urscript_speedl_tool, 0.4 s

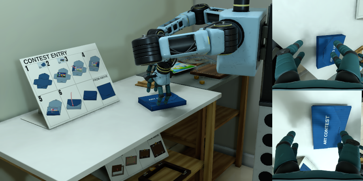R 100 514 1719, 4 100 -9, 45 -10 -89, 112, tips 19 -65 131, 19 66 131, -19 66 131, -19 -65 131. L 88 529 1540, -16 94 31, -43 -35 83, 78, tips 19 49 132, 19 -46 132, -19 -46 132, -19 46 132. Base. Camera 1394, 0 31 95, 100 1 0

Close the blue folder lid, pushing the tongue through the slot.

speedl(in_tool([0.050, -0.017, -0.091, 0.02, 0.00, -0.02]), a=5) # right
rq_move(0) # right
set_thumb([0.000, -0.002, -0.001]) # right
set_index([0.000, 0.000, 0.000]) # right
set_middle([0.000, 0.000, 0.000]) # right
set_ring([0.000, 0.000, 0.000]) # right
speedl(in_tool([0.024, -0.008, -0.083, 0.15, -0.01, 0.01]), a=5) # left
rq_move(0) # left
set_thumb([0.000, 0.014, -0.001]) # left
set_index([0.000, -0.014, -0.001]) # left
set_middle([0.000, -0.014, -0.001]) # left
set_ring([0.000, 0.014, -0.001]) # left
set_base([0.000, 0.000, 0.000])
